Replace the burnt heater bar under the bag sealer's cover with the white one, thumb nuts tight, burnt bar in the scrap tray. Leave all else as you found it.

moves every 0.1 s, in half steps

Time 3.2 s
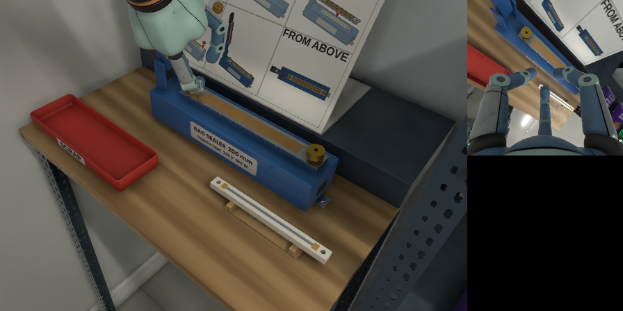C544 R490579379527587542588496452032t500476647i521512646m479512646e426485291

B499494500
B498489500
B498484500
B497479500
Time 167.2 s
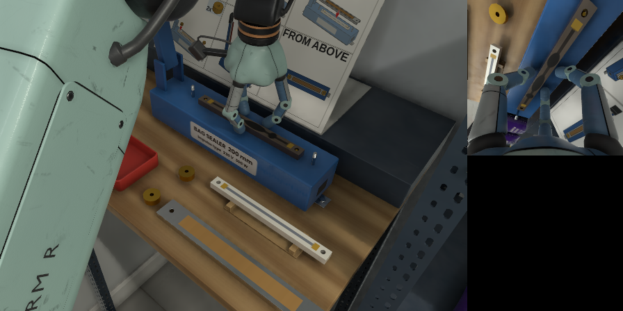C544 R511609388500600500565500576039t500473646i524514647m476514647e483514311

hold
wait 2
R500502500497500500500
hold
R500502500497500503500
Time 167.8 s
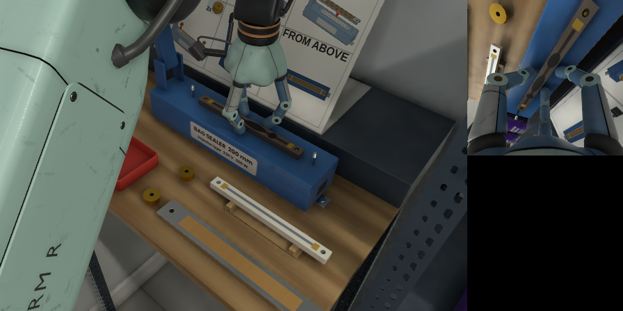C544 R511609388500600499565501576039t500473646i524514647m476514647e483515312

hold
R500502500498500501500
hold
Rt500511500i490494500m510494500
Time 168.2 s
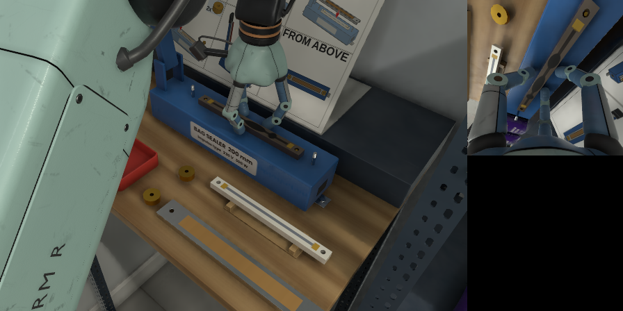C544 R511610387499600498565503576039t500473646i524513647m476514647e484516312

Rt500503499i495498498m504498498
Rt500505498i493496497m507496497
Rt500505498i493496497m507496497
hold
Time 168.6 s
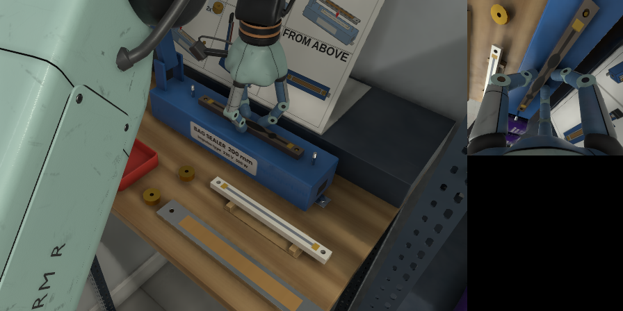C544 R511610387499600498565503576023t500479646i516510645m484510645e484516312

hold
Rm502498500
Ri498497499
Rm501497499
R500498500i499497499
R500496500
